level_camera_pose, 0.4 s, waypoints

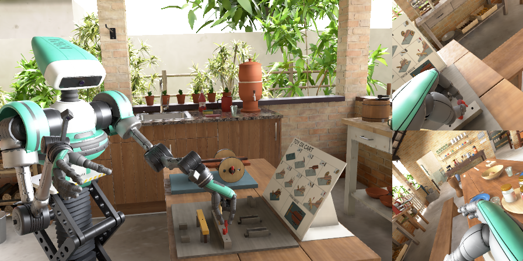R -251 252 768, 89 34 -30, -29 -8 -95, 96, tips 15 -12 123, 21 106 124, 4 106 125, -13 107 122, -28 104 102. L 78 501 1033, 5 99 -13, -100 5 4, 1, tips 15 -35 124, 17 -57 126, 7 -44 64, -10 -41 57, -22 -41 51. Base. Camera 603, -1 19 98, 100 4 0
R437563442589534470471492405096t500500500i500500500m500500500r500500500l500500500 L520625508505599487400505504001t500500500i500500500m500500500r500500500l500500500 B500500500

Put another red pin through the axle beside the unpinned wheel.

L522612527504599487400505504000t501492497i501510496m500500499r499499499
